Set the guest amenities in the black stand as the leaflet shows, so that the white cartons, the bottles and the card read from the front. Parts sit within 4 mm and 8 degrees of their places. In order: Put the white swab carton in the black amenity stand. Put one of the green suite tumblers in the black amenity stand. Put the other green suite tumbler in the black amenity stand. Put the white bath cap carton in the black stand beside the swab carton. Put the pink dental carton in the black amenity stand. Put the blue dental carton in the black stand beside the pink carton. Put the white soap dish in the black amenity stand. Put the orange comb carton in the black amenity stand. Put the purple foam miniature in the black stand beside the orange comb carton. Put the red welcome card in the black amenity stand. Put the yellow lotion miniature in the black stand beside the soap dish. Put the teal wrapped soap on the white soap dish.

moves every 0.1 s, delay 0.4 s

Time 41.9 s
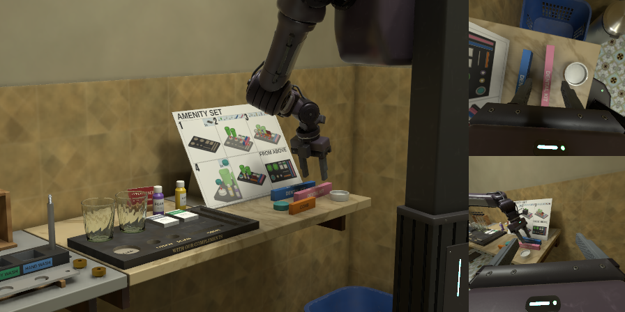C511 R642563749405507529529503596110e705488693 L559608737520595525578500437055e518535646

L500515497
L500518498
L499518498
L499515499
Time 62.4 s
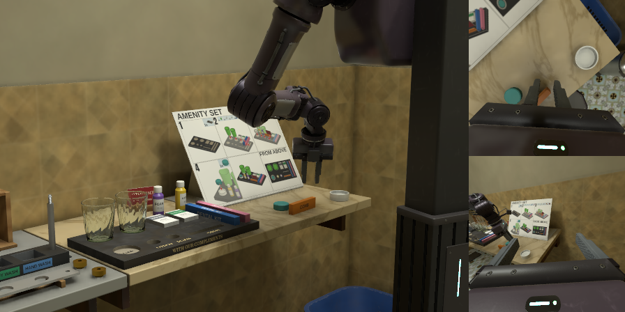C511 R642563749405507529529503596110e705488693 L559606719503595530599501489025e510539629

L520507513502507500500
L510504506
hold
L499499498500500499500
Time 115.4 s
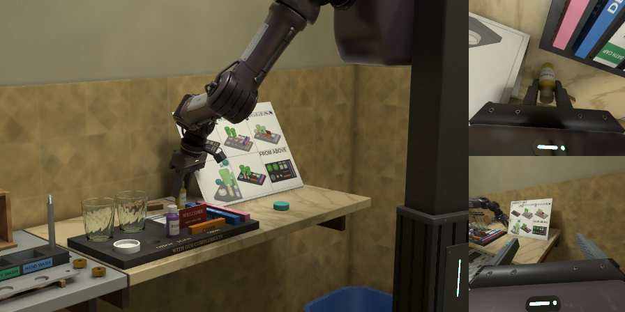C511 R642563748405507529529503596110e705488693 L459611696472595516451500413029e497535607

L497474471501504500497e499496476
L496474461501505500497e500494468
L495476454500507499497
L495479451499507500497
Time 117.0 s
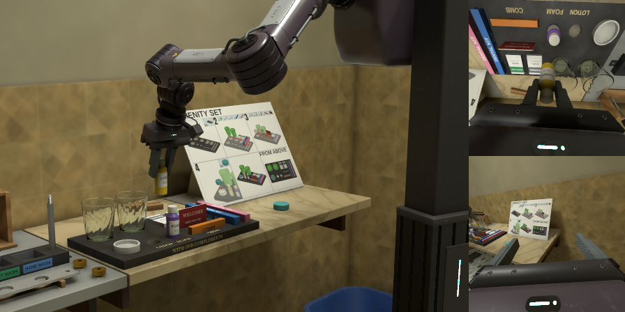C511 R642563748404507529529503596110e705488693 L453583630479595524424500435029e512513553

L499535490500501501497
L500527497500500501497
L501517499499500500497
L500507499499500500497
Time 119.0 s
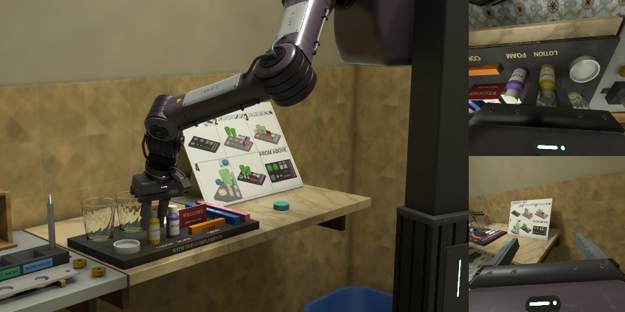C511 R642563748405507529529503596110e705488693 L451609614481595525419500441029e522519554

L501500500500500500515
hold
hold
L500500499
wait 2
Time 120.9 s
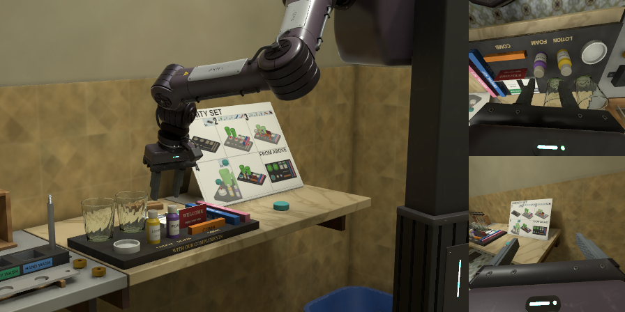C511 R642563748405507529529503596110e705488693 L462593625483595527415500447044e523517552

L536506538500507499500
L535507538500507500500
L535508538501507500500
L535508537501507500500
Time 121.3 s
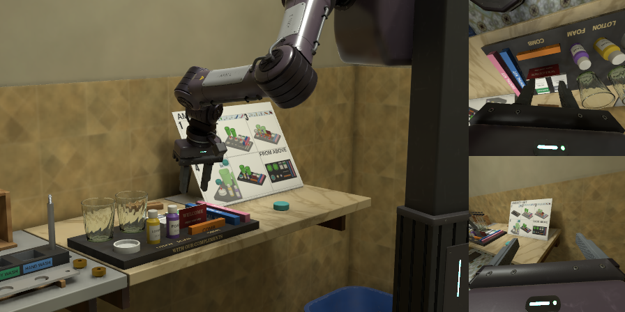C511 R642563748405507529529503596110e705488693 L477594643486595527410500456044e521522556

L535508537500507500500
L535508538500507499500
L535508538501507499500
L534509537501507500500
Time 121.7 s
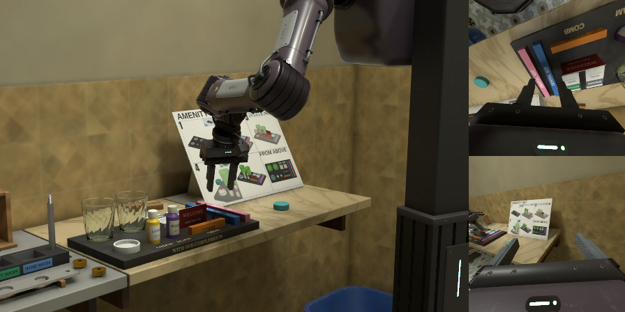C511 R642563748405507529529503596110e705488693 L495598662489595529406499467044e520529564

L534509537500507500500
L534510537500506500500
L534510537501506500500
L532510535501507500500
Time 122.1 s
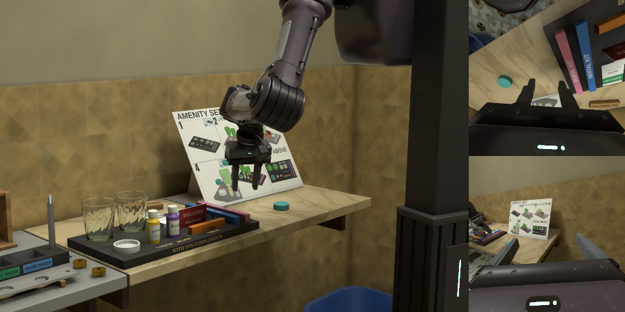C511 R642563749405507529529503596110e705488693 L508602677492595529403500476044e518536576

L529510531501506500500
L523511524501505500500
L516511517
L508506508501502499500
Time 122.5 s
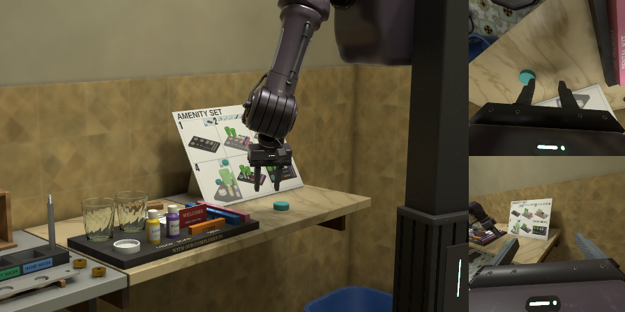C511 R642563749405507529529503596110e705488693 L523607694495595530401499486044e517541591

hold
hold
L500500498
hold
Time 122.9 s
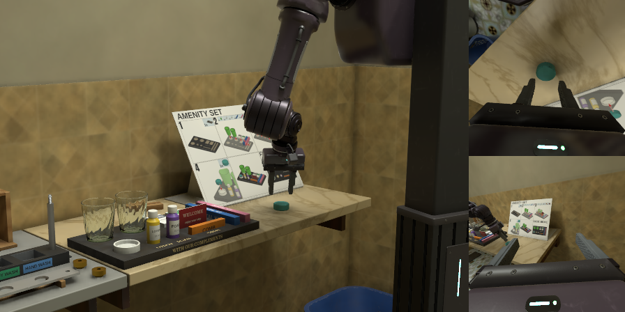C511 R642563749405507529529503596110e705488693 L531611703497595531400500491044e516543599

L500500499500500500512
hold
L499499499
hold
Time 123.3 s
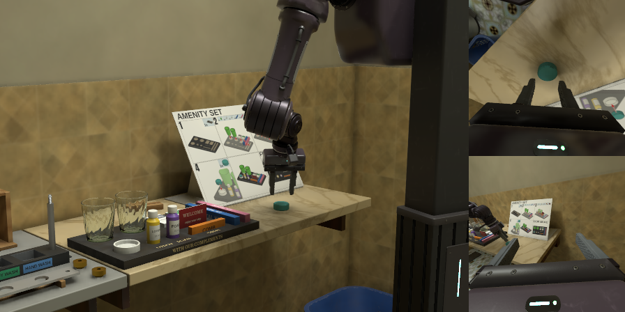C511 R642563748405507529529503596110e705488693 L531611702497595531400500491044e516543599

hold
hold
L500503499
L500509498
L500513498
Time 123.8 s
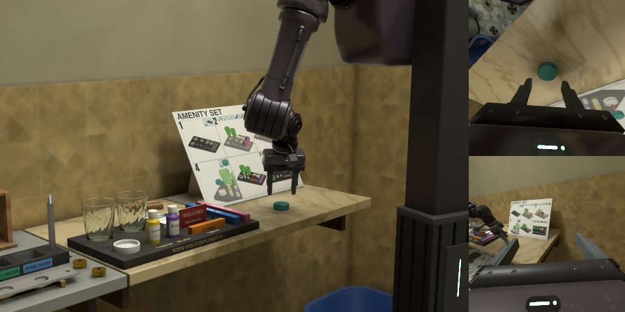C511 R642563748405507529529503596110e705488693 L531611703497595531400500491056e516543599

L499514499
L499513499
L499511498
L500507498
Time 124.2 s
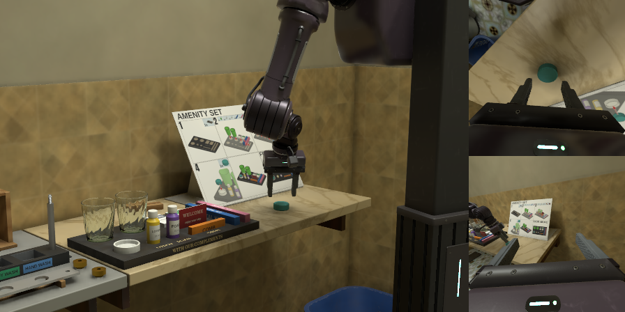C511 R642563748405507529529503596110e705488693 L531614702497595531400500491056e515543600

hold
hold
hold
L500499499500499500497
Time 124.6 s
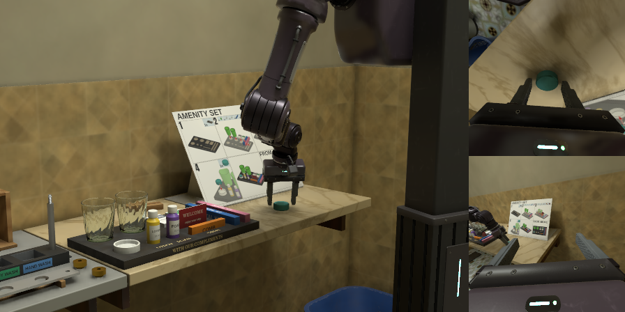C511 R642563748405507529529503596110e705488693 L531619702497595531400500491056e515543601

hold
hold
L499500499500500500497
hold
L499499499500500500497
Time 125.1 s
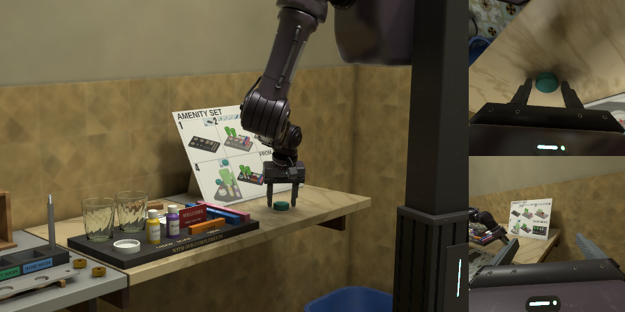C511 R642563748405507529529503596110e705488693 L531619702497595531400500490056e515543601

L500499499
L500499499500500500497
L500500499
L500500499501500500497
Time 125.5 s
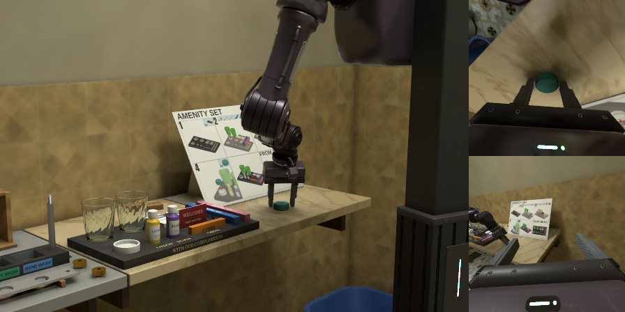C511 R642563748405507529529503596110e705488693 L531620702497595531400500490047e515543601

hold
hold
hold
hold
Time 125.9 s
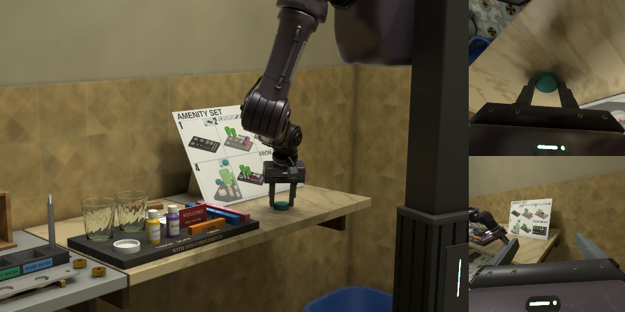C511 R642563748405507529529503596110e705488693 L531619702497595531400500490044e515543601

L498493497500499500500
L495486494500498500500
L488483486500494500500
L480483477500490500500
L472483469500486500500e496491470
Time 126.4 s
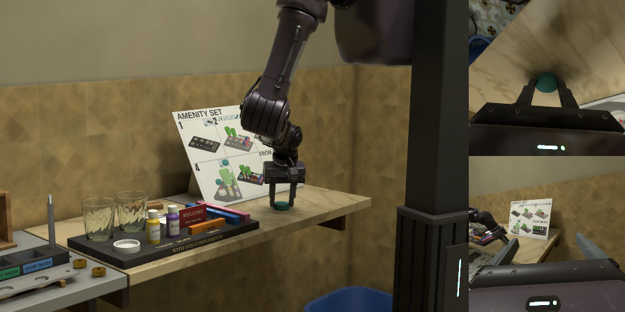C511 R642563748405507529529503596110e705488693 L531619702497595531400500490043e515543600

L467484464500484500500e497488466
L465484462500483500500e502488464
L465485461500483500500e507488465
L465486461500483500500
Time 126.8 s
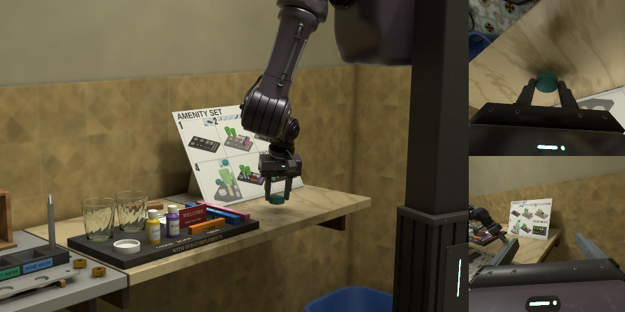C511 R642563748404507529529503596110e705488693 L524612695493595531402500479043e514540590

L465486461500483500500
L465486460500483500500
L465487460500483501500
L465488460500482501500
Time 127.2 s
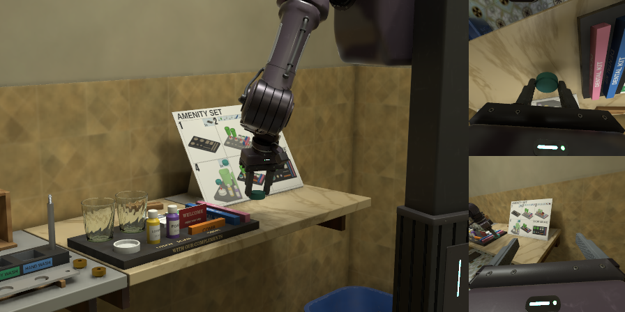C511 R642563748404507529529503596110e705488693 L507604676485595528412500452043e517534574

L465488461500482500500
L464488461500483500500e528501496
L464488460500483500500e524503501
L464489459499482500500e520505505
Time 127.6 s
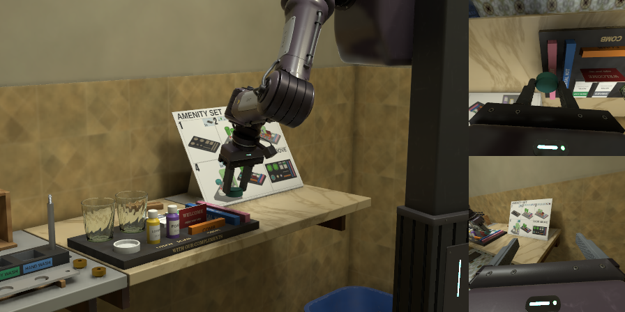C511 R642563748404507529529503596110e705488693 L492599659478595523428500431043e527530563

L465490458499482500500e515507509
L464491459500482500500
L464492459500482500500
L465494459500483500500
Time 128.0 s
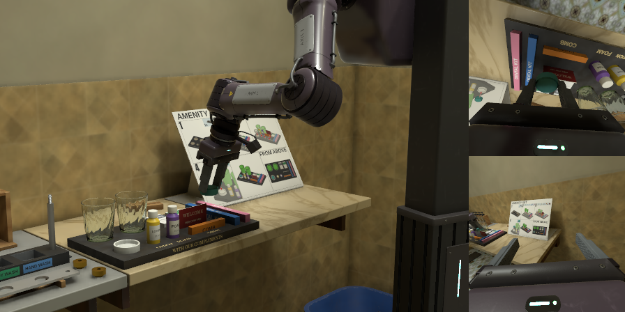C511 R642563748405507529529503596110e705488693 L477593642473595516449500414043e538531563

L464496459500483500500
L464500459499482500500
L465504459499482500500
L467511460500483500500
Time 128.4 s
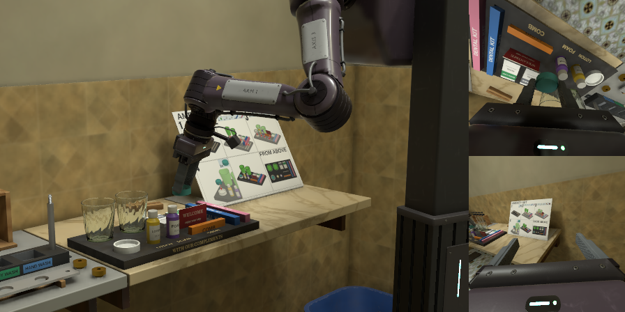C511 R642563748405507529529503596110e705488693 L463590626470595510471500404043e540534568

L469519464500485501500e488495493
L478528474500489501500e492493491
L487533484500493501500e495493492
L495529492
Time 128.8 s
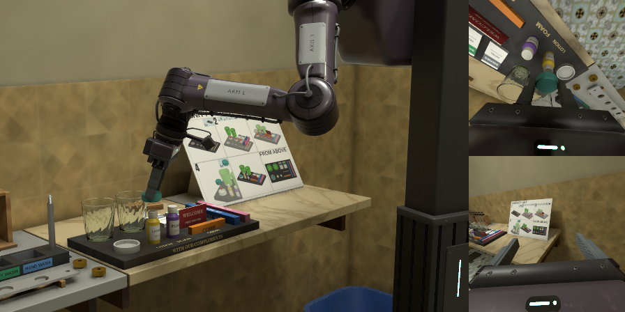C511 R642563748405507529529503596110e705488693 L446592606469595500500500400043e534535569

L500523497
L501512499
hold
L501500500500500500500
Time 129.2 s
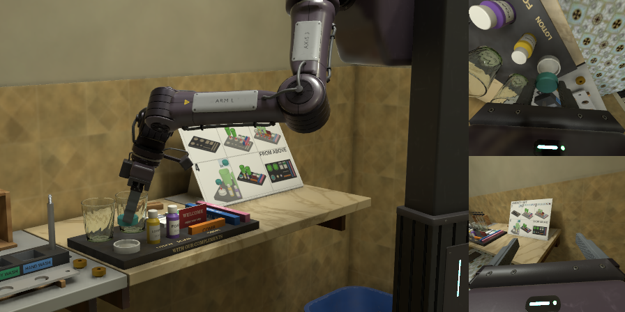C511 R642563748405507529529503596110e705488693 L439604598469595497512500401043e531533566

hold
hold
L500502500
L500505500500501500500
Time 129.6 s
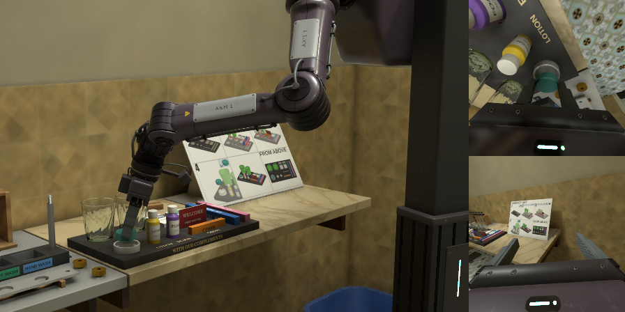C511 R642563748405507529529503596110e705488693 L439608598469595496512500401043e531532566

L500507500
L500507499
L500506499
L500505499
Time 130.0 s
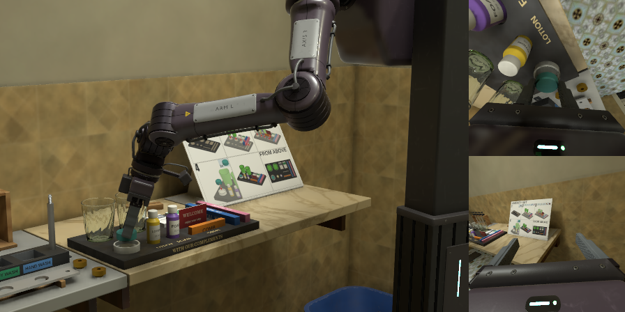C511 R642563748405507529529503596110e705488693 L439609599469595497512500401043e531532566

L500504499
L500504499
hold
hold
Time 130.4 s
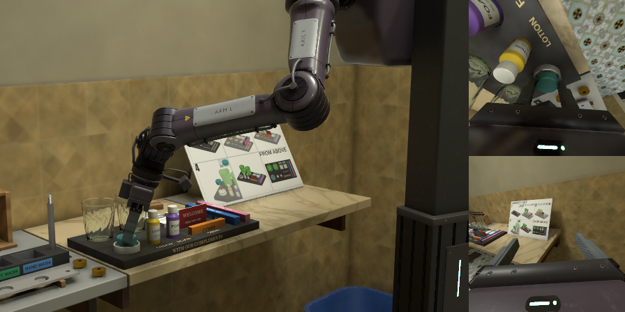C511 R642563748405507529529503596110e705488693 L439612599469595496511500401043e530532566

L500500499500500499500
hold
L500500499500500500514
hold
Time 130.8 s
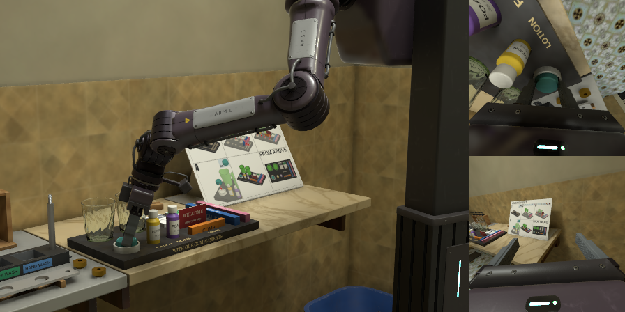C511 R642563748405507529529503596110e705488693 L439613599469595497511500401043e530532566

hold
hold
hold
hold
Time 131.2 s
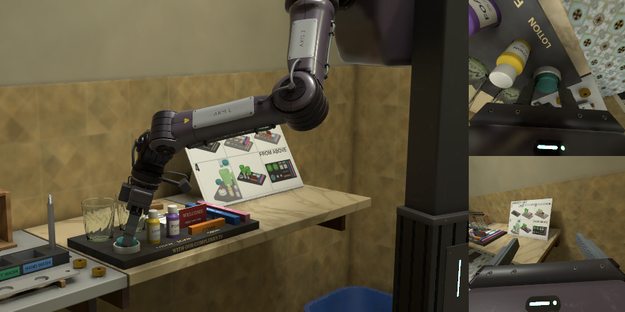C511 R642563748405507529529503596110e705488693 L439613599469595496511500401044e530532566

hold
L500500499
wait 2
L500492499500500500540
L499482499500500500540
L497472497500500500540
L492465495500500500540
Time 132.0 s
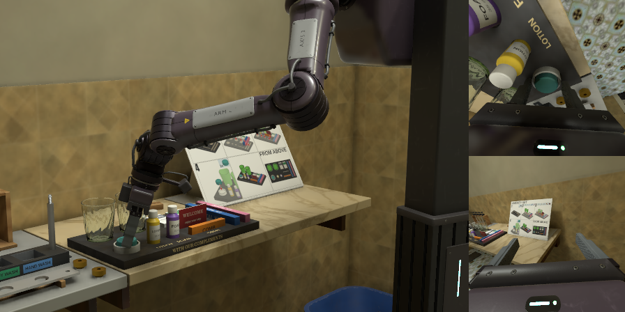C511 R642563748405507529529503596110e705488693 L439613599469595496511500401057e530532566

L485460492500500500533e486503508
L479458488e477502509
L475458486e469499510
L473459485e463489501
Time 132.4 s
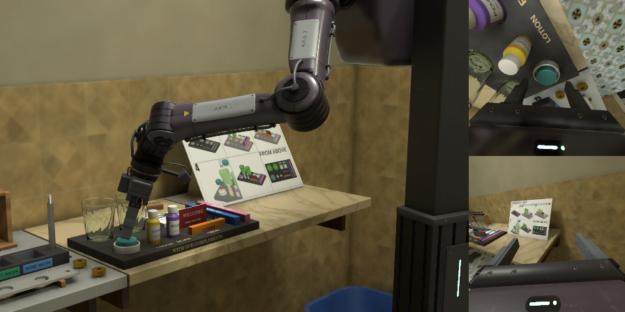C511 R642563748405507529529503596110e705488693 L437602598469595496511500401091e530533567

L473462485e460475486
L475468485e463465477
L479479486e473467479
L484489490e483476487
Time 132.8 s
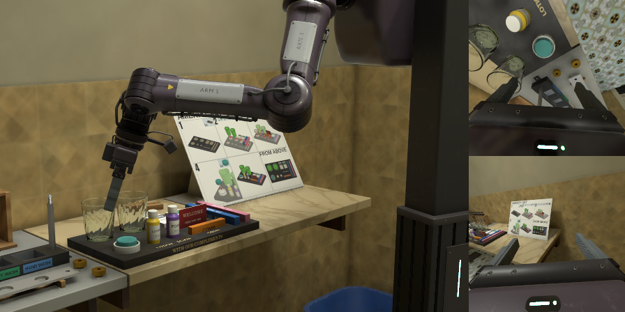C511 R642563748405507529529503596110e705488693 L427583593469595496511500401110e518532569

L492496495e491488494
hold
hold
hold
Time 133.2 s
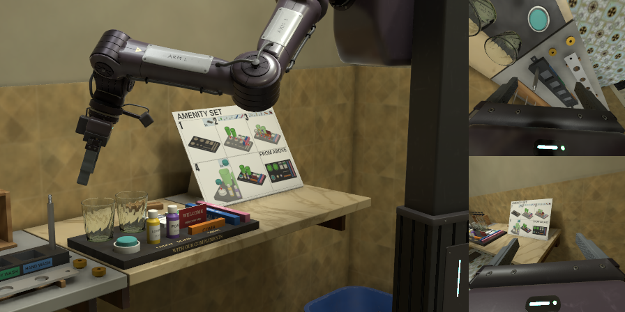C511 R642563748405507529529503596110e705488693 L418574587469595496511500401110e506519561

hold
hold
hold
L501500499
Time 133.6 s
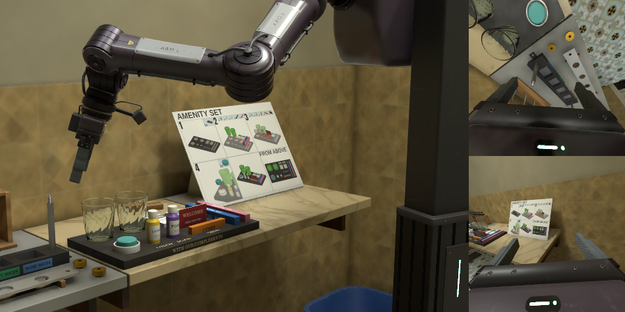C511 R642563748405507529529503596110e705488693 L417573587469595496511500401110e505518561

hold
hold
hold
hold
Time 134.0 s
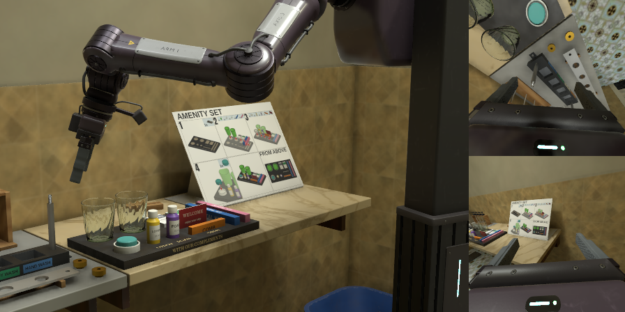C511 R642563748405507529529503596110e705488693 L417574587469595496511500401110e505518561

hold
hold
hold
hold
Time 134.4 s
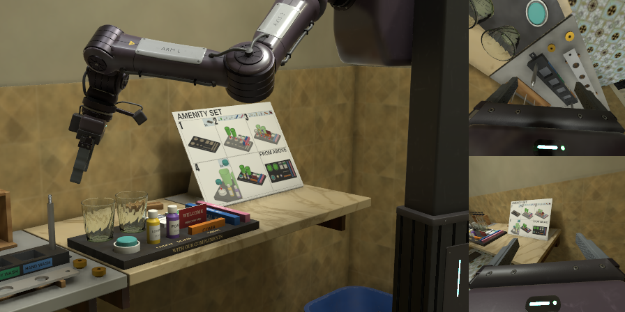C511 R642563748405507529529503596110e705488693 L417574587469595496511500401110e506518561

done
